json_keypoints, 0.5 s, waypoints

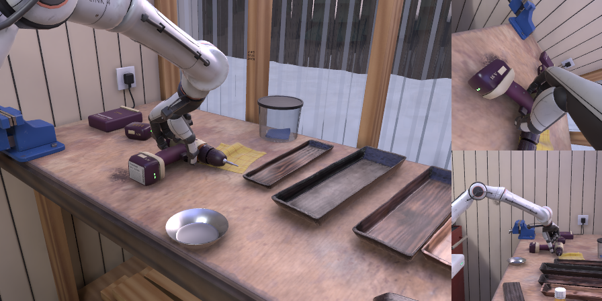R 742 296 29, 28 3 -96, -1 100 3, 46, tips 21 20 177, 22 113 178, 9 62 105, -14 57 92, -31 56 82. Camera 146 -350 398, 72 58 -38, 63 -77 0
{"arm": {"points": [708.4, 291.8, 144.1, 741.9, 262.6, 27.8, 741.1, 328.9, 29.9], "thumb": [21.3, 20.0, 176.6], "index": [21.8, 112.9, 178.2], "middle": [9.2, 62.2, 104.8], "ring": [-13.8, 57.0, 92.4], "little": [-30.6, 56.3, 81.9]}}

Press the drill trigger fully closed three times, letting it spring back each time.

{"arm": {"points": [695.3, 286.1, 217.3, 729.1, 246.4, 100.7, 728.1, 333.8, 103.4], "thumb": [21.2, 5.7, 176.6], "index": [20.8, 127.4, 178.2], "middle": [9.2, 62.3, 105.4], "ring": [-13.9, 57.1, 93.6], "little": [-30.4, 55.3, 84.9]}}
